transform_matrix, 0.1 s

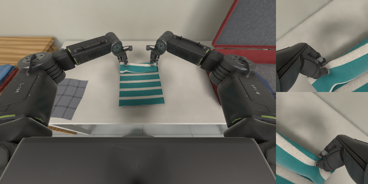R 627 -90 807, -23 16 -96, 97 4 -23, 4, tips 13 26 105, 14 43 105, 4 42 106, -11 39 103, -24 40 91. L 619 82 807, -22 -18 -96, -97 -4 23, 5, tips 14 -26 105, 19 -45 106, 3 -43 107, -10 -39 103, -23 -40 92. Base. Head 0 60. Camera 122 0 1285, 50 0 -87, 0 -100 0
right matrix: -0.001 0.972 -0.233 0.627 0.987 0.038 0.155 -0.090 0.160 -0.230 -0.960 0.807; gripper: 0.004; thumb: 0.013 0.026 0.105; index: 0.014 0.043 0.105; middle: 0.004 0.042 0.106; ring: -0.011 0.039 0.103; little: -0.024 0.040 0.091
left matrix: 0.081 -0.972 -0.220 0.619 -0.983 -0.041 -0.180 0.082 0.166 0.231 -0.959 0.807; gripper: 0.005; thumb: 0.014 -0.026 0.105; index: 0.019 -0.045 0.106; middle: 0.003 -0.043 0.107; ring: -0.010 -0.039 0.103; little: -0.023 -0.040 0.092
base: 0.000 0.000 0.000
head: 0.002 1.048

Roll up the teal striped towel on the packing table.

right matrix: -0.029 0.998 -0.063 0.616 0.986 0.039 0.164 -0.090 0.167 -0.058 -0.984 0.817; gripper: 0.000; thumb: 0.015 0.048 0.097; index: 0.016 0.031 0.101; middle: 0.004 0.036 0.103; little: -0.024 0.039 0.091
left matrix: 0.051 -0.997 -0.051 0.608 -0.983 -0.041 -0.179 0.081 0.177 0.059 -0.982 0.816; gripper: 0.000; thumb: 0.015 -0.049 0.097; index: 0.017 -0.032 0.100; middle: 0.004 -0.035 0.102; ring: -0.010 -0.039 0.102
head: 0.000 1.048
